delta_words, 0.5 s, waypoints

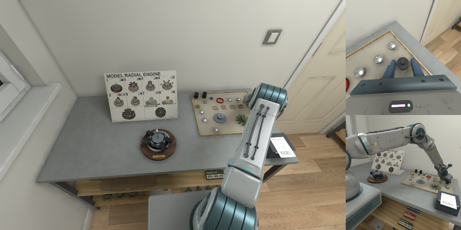R 533 728 769, 34 71 62, 87 1 -49, 41. Base. Head -5 48. Camera 768, 0 74 67, 100 0 0

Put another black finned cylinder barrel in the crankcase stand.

R up 1 close 40 B500500500
